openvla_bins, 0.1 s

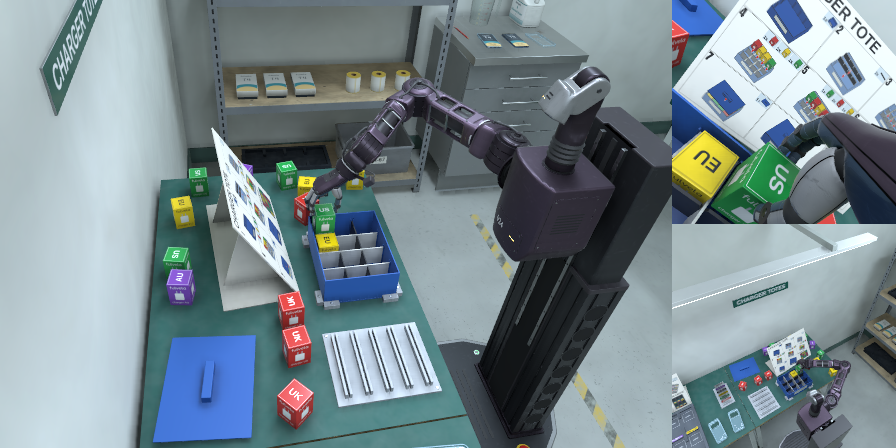R -32 -38 1377, -9 77 63, -97 6 -22, 46, tips 13 10 104, 20 68 106, 5 68 105, -8 34 48, -18 34 44. Base. Camera 998, 6 -76 -65

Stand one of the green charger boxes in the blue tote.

128 128 128 128 128 128 98 128 128 128 128 128 128 128 128 128 128 128 128 128 128 128 128 128 128
